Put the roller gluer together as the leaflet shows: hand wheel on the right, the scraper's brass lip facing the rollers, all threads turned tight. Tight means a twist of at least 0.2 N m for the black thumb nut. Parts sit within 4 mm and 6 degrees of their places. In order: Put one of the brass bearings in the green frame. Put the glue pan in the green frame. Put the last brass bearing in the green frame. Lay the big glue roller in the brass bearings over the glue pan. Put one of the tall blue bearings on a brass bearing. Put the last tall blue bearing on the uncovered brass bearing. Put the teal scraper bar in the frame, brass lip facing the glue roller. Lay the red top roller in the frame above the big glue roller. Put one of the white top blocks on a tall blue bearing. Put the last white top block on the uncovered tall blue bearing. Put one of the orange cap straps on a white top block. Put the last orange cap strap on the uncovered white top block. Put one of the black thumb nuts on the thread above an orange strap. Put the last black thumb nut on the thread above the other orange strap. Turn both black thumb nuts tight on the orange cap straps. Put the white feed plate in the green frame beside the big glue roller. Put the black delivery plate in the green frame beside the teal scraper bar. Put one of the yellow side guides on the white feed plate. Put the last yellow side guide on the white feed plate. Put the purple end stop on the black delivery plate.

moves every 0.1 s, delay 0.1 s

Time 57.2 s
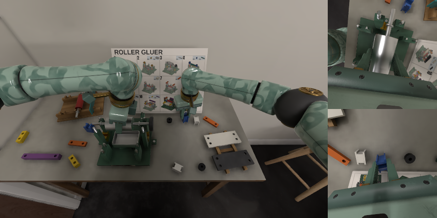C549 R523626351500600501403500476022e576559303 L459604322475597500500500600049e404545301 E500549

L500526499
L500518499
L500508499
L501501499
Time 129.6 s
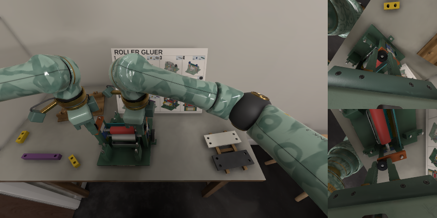C549 R480598316500600501521500598024e549562304 L439598316500600500458500591024e376543280 E500549

R500500499500551500500 L501499500500552500500
R500500499500551500500e503486503 L501499500500552500500e501512499
R500500499500551500500 L501499500500552499500
R500500499499551500500 L501499499500552499500
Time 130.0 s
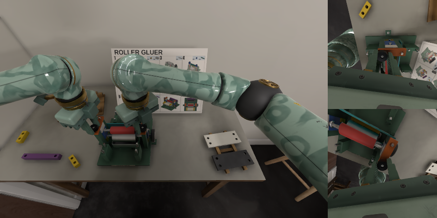C549 R480598316499600501584500555024e551555306 L439599316500600500534500594024e377547279 E500549

R500500498499551500500 L501499499500552500500
R500500498500551500500 L501499499500551500500
R500500498500551500500 L501499499500551499500
R500500498499551500500 L500499499500551499500
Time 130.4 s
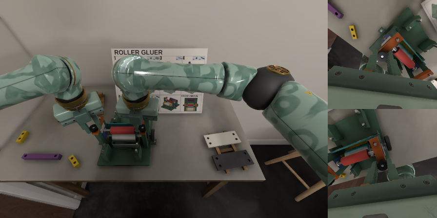C549 R480598316499600501598501480024e552548307 L439599316500600500591500542024e377552279 E500549

R500500498499551500500e500486501 L500499499500551500500
R500500498499551500500 L500499499500551500500
R499500498499551500500 L500499499500551499500e503513499
R499500498500551499500 L500499499500551500500
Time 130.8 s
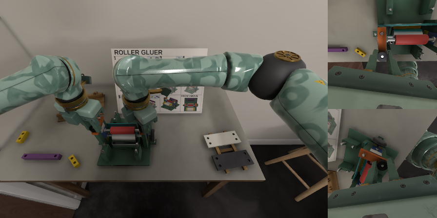C549 R480598316499600501555501417024e553540308 L439599316500600501594500465024e378556279 E500549

R499500499500551500500 L500499499499551500500
R499500499499551500500 L500499499499551500500
R499500499499551500500 L500499499500551500500e505514499
R499500499500551500500 L500499500500551500500
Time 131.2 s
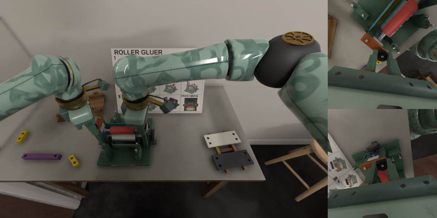C549 R480598316500600501480501402024e551532308 L439599316500600500542500409024e380561279 E500549

R499500499500547500500 L500499500500547500500
R499500499500529500500 L500499500500529500500
R499500499500510500500 L500499500500510500500
hold
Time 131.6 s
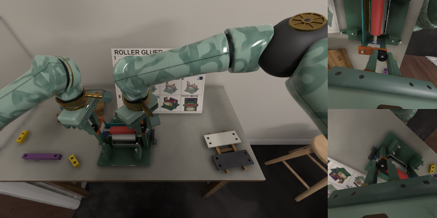C549 R480598316500600501432501427024e550526307 L439599316500600500488500401024e382566278 E500549

hold
R499500500500478500511 L499499500500478500511
R499500500500456500500 L499499500500456500500
R500500500500449500500 L500499499500449500500e495488501
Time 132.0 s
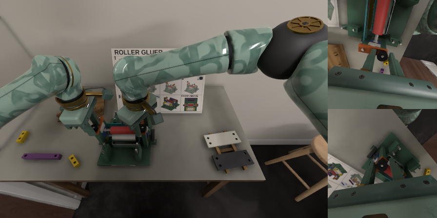C549 R480598316500600501449501414035e550527307 L439599316500600501510501401035e381565278 E500549

R501499500500449500500 L500499499500449500500
R500499500500449500500 L500499499500449500500
R500499500500449500500 L500499500500449500500
R500500499500449500500 L500500500500449500500
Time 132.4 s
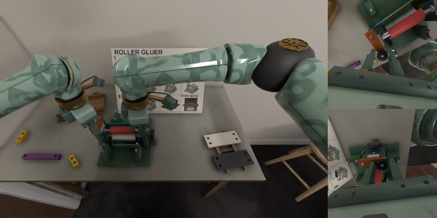C549 R480598316500600500525500403035e552535308 L439598316500600500578500437035e379559279 E500549

R500500500500449500500 L500500499500449500500
R500500500501449501500 L500499499500449500500
R500500499501449501500 L500499499500449500500
R500499499500449500500 L500499500500449500500e499494500
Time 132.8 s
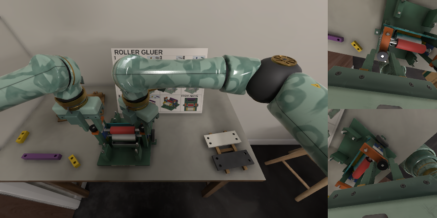C549 R480598316499600500586501449035e552543308 L439598316500600500599500510035e378554279 E500549

R500499500500449500500 L500499500500449500500
R500500500500449500500e498520497 L500500499500449500500
R500500499501449500500 L500500499500449500500
R500500499501449500500 L501499499500449500500
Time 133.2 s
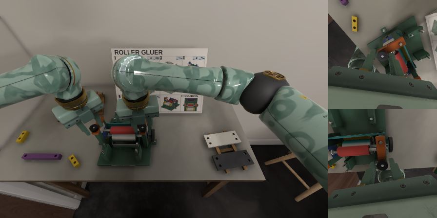C549 R480598316500600500597500525035e552551307 L439599316500600500563500578035e377550279 E500549

R500499499500449500500 L501499500500449500500
R500500499500449500500 L500499500500449500500
R500500499500449500500e495519495 L500499500500449500500
R500500499500449500500 L500500499500449501500
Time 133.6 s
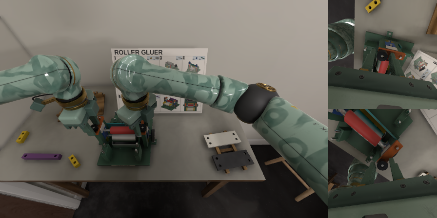C549 R480598316500600500551500586035e550557305 L439598316501600500490500599035e377546279 E500549

R500500500500453500465 L500500499500452500465
R500499500500471500500 L501499500500471500500
R500499499500490500500 L500499500500490500500
hold
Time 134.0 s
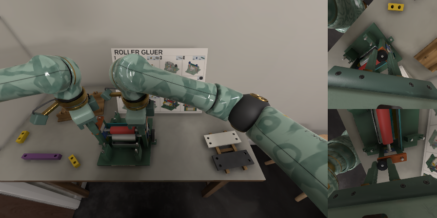C549 R480598316500600500498500600024e549563303 L439598316500600500439500579026e377543280 E500549

hold
hold
R500499499500522500500 L500499499500522500500
R500500499500544500500 L500499499500544500500
R500500499500551500500e504486505 L500499499500550500500
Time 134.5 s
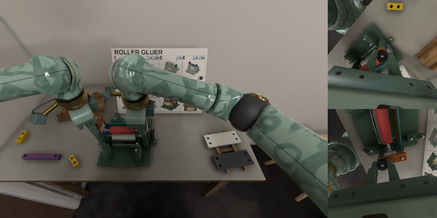C549 R480598316500600500511500599024e549562304 L439598316500600500449500586026e376543280 E500549

R500500499500551500500 L500499499500550500500
R500500499500551500500 L500499500500551500500
R500500499500551500500 L500499500500552500500
R500500499500551499500 L500499500500552500500
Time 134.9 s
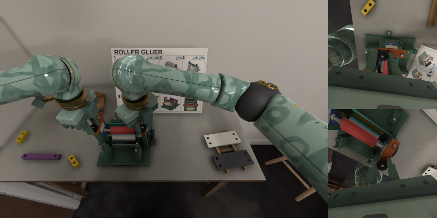C549 R480598316499600500578500563024e551555306 L439598316500600500524500597026e377547279 E500549

R500500499500551499500e501485502 L500499500500551500500
R500500499500551500500 L500499500500551500500
R500499499500551500500 L500499500500551500500
R500500499499551500500 L500499500500551500500
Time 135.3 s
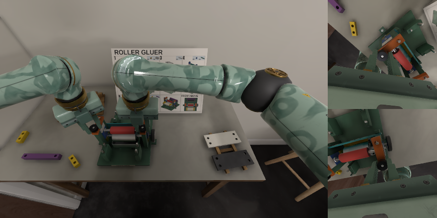C549 R480598316499600501599501490024e552548307 L439599316500600500586500551026e377551279 E500549

R500500499499551500500 L500499500500551500500e503513500
R500500499500551499500 L500499500500551500500
R500500499500551499500 L500499500500551500500
R500500499499551500500 L500499500500551500500
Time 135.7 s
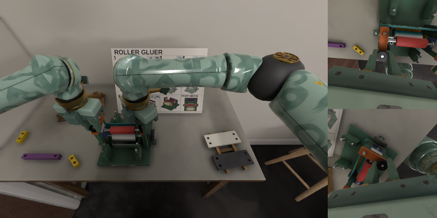C549 R480598316499600501563501422024e552540308 L439598316500600500597500476026e378556279 E500549

R500500499499551500500 L500499500500551500500
R500500499500551500500 L500499500500551500500
R500500499500551500500 L501499500500551499500
R500500499499551499500 L501499500500551499500e506515499
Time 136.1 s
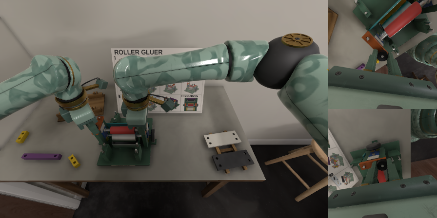C549 R480598316499600501490501401024e552532308 L439599316500600500551500414026e380561279 E500549

R500500499499547500500 L501499500500548500500
R500500499500529500500 L501499500500529500500
L501499500500510500500
hold
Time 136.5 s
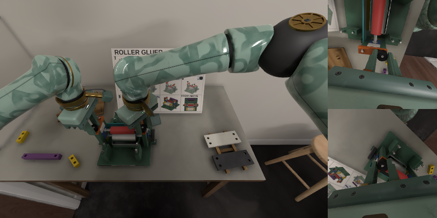C549 R480599316500600501432500426024e550525307 L439599316500600500490500401026e382566278 E500549

R500500499500500500500
hold
hold
R500500499500478500511 L500499500500480500510
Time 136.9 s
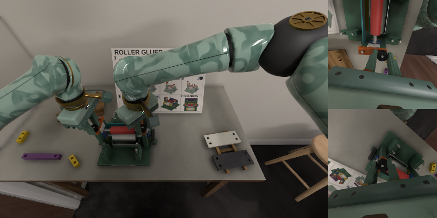C549 R480599316500600501431500428024e550525307 L439599316500600500488500401026e382566278 E500549

R500500499500456500500 L500499500500461500500
R500499500500449500500 L500499500500454500500
R500499500500449500500 L500500499500454500500e496491500
R500499500500448500500 L500500499500454500500
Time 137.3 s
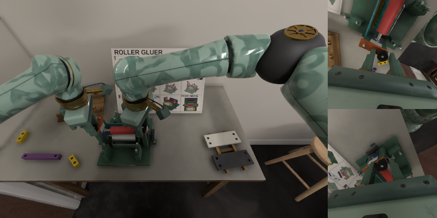C549 R480599315500600500476500403035e551531307 L439599316500600500534500406036e380562279 E500549

R500500500500449500500 L500500499500454500500
R500500500500449500500 L500499499500454500500
R500499500501449501500 L500499499500454500500
R500499500501449501500 L500499499500454500500
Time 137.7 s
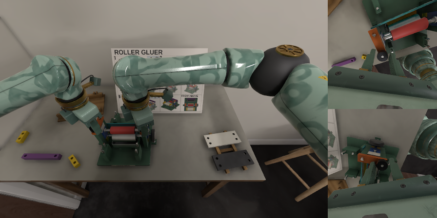C549 R480599316500600500552500415035e552539308 L439599316500600500587500451036e379557279 E500549

R500500499500449500500e500520499 L501499499500454500500
R500500499500449500500 L500500500500454500500
R500500500500449500500 L500500500500454500500
R500500500501449500500 L500499499500454500500
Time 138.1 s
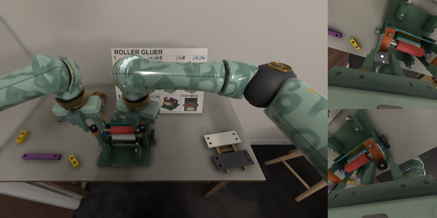C549 R480598316499600500597501477035e552547307 L439599316500600500598500519036e378553279 E500549

R500499499501449500500 L500499499500455500500
R500499499500449500500 L500499499500455500500
R500500499500449500500e496519495 L500499500500454501500
R499500499500449500500 L500500500500454501500e500495501
